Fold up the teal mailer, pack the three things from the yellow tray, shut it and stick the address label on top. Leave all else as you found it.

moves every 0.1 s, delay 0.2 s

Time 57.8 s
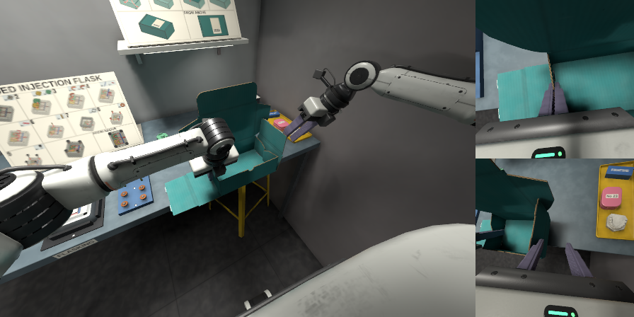C544 R545593365456587524584530545057e620537293 L477617340481592535588499548003e427555275 E478544

R475512489499500503490
R478517491498500504500
R482519492497500505500
R490515496
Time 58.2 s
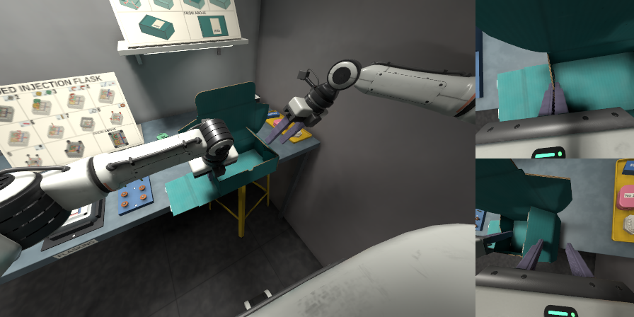C544 R533594361456588519584532545060e617536297 L477617340482592535588498548003e427555275 E478544

hold
hold
hold
hold
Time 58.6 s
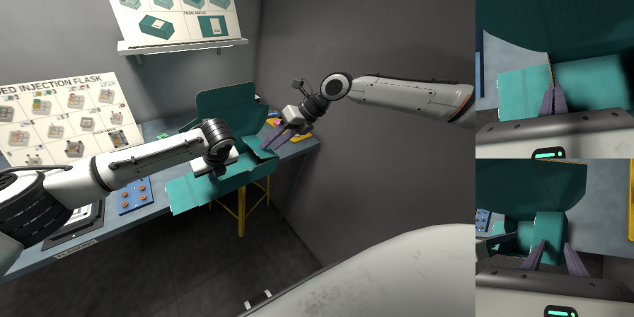C544 R528598359452586518582537544049e616537298 L477617340481592535588500548003e427555275 E478544

hold
R497513502502498495495
R496521504505498490496
R497524506507499486500
R499523507508500484500
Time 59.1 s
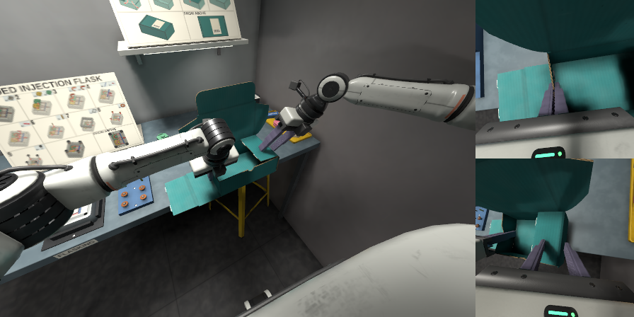C544 R527599359454587518582534545050e615537299 L477617340481592535588500548003e427555275 E478544

R500525508508500484496e481492516
R502525509507500486494
R503524509505500489500
R505524508502500492500
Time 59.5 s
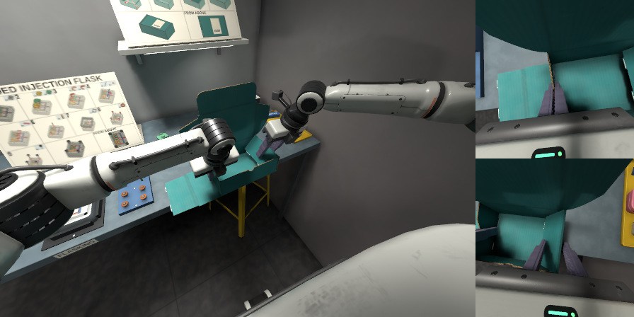C544 R526607361472592528587512549046e609534305 L478617340481592535588500548003e428555275 E478544

R504517506
hold
hold
R501502502500500500460
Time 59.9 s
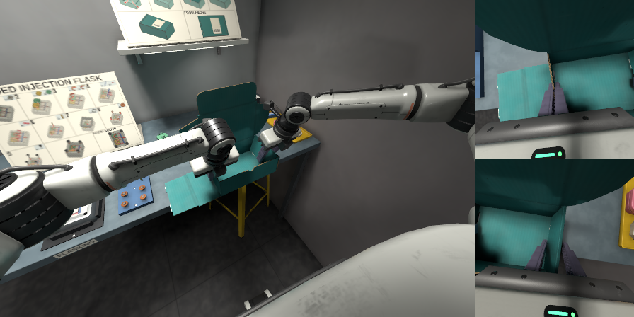C544 R527615363482593532587500549040e604534309 L477617340481592535588500548003e428555275 E478544

hold
hold
hold
hold
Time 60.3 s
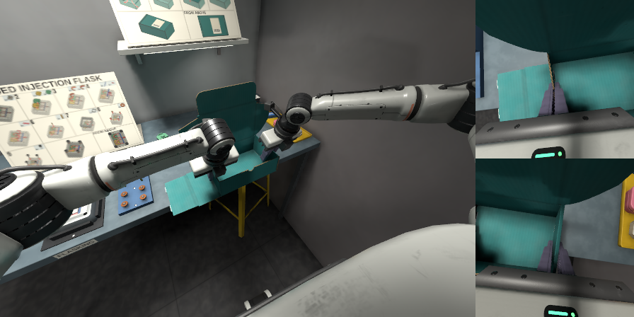C544 R528615364482593532587500549012e604534309 L477617340481592535588500548003e427555275 E478544

R498500501
R498499502
R499498503
R500497504
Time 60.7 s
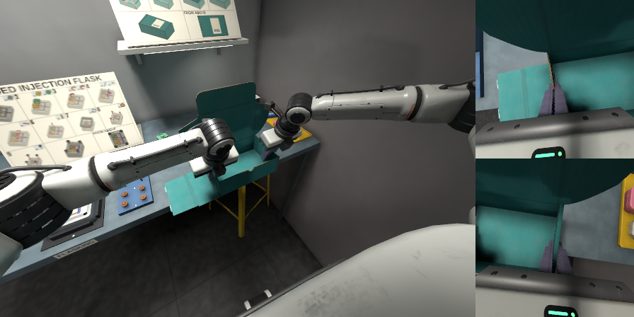C544 R528615364483593532587499549009e604534309 L477617340481592535588499548003e427555275 E478544

hold
hold
hold
hold
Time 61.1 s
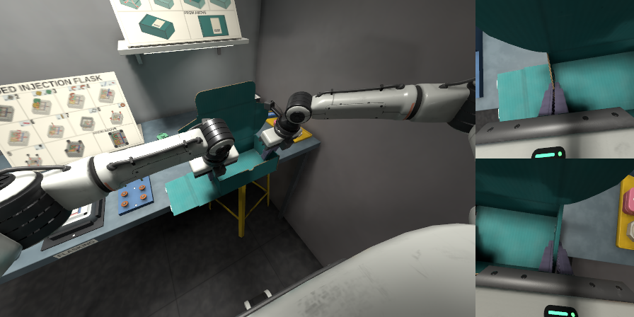C544 R528615364483593532587498549008e604534309 L478617340482592536588499548003e427555275 E478544

R502505502
R503511502
R505516501
R506519501
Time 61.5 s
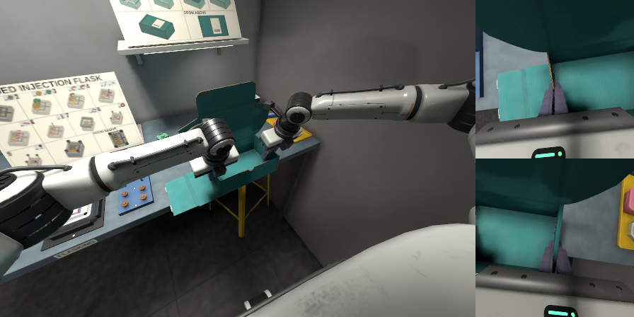C544 R528615364482593532587500549008e604534309 L478617340481592535588500548003e427555275 E478544

R507520501
hold
hold
R507523500
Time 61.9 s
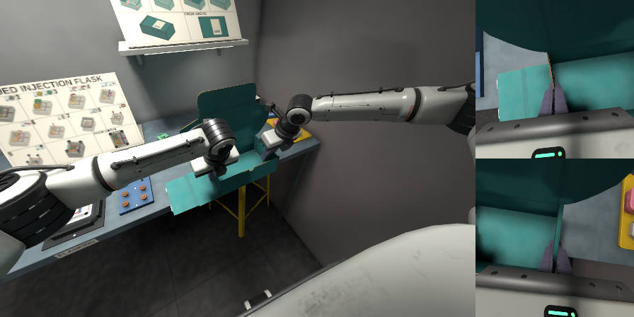C544 R528616365482593532587500549008e605535309 L478617341481592535588500548003e428555276 E478544

R508526500
R508530500
R509532499
R509531499
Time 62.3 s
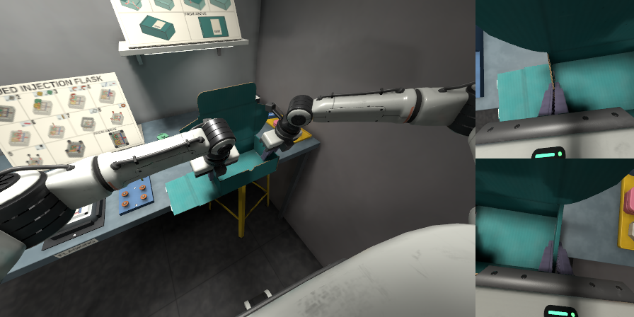C544 R528616365481592533587500549009e605535309 L478617341481592535588500548003e428555276 E478544

hold
hold
R507521499495501497510
R505514500495501497516e496497503
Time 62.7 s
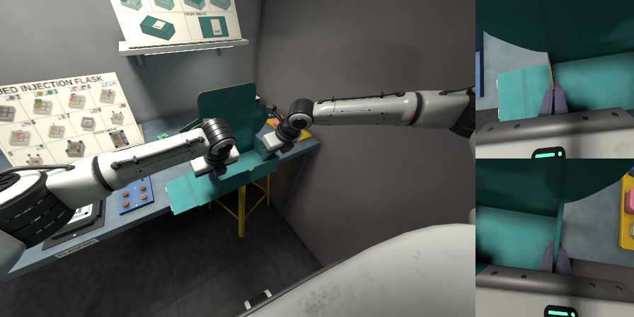C544 R528617365480591535587500549009e606536309 L478617341481592535587500548003e428555276 E478544

R502506501
R500499502496500498517
R495489500
R497480501499499499505
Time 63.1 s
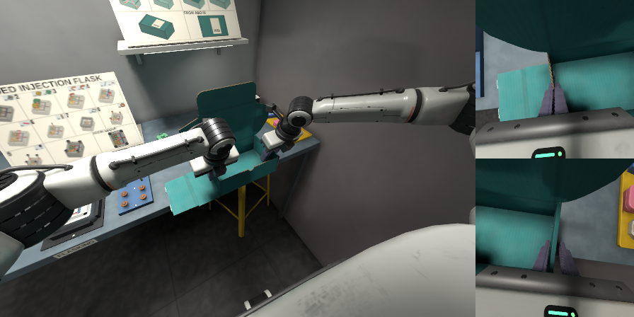C544 R529617365482592534588499548024e605535309 L477617340481592535588500548003e428555275 E478544

R499483501502494498500
R501491502504489497509
R503495503506483495500
R504495503508479494509
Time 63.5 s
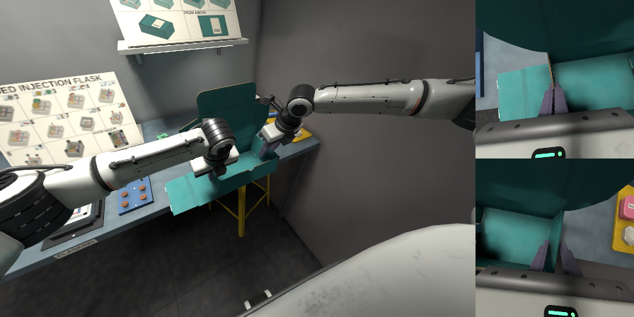C544 R528610364482593533585498552031e604533308 L478617340481592535588500548003e428555275 E478544

R504494502508477493500e508498493
R503494503509477492509e508497493
R499495505510477492500e504498496
R497496507510477491509
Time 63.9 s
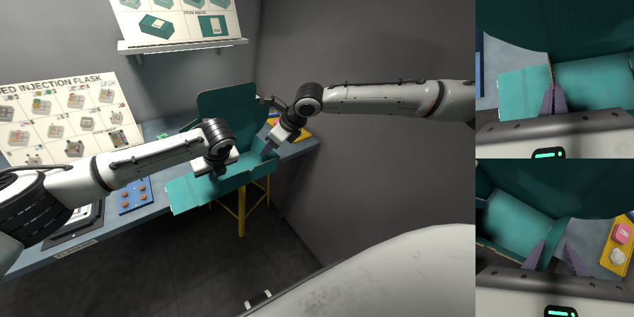C544 R529607365480591537566484574049e608533306 L477617340481592535588500548003e428555275 E478544

R496495509510477491500
R494496508510477491505
R493496508510477490500
R492499507511478489504
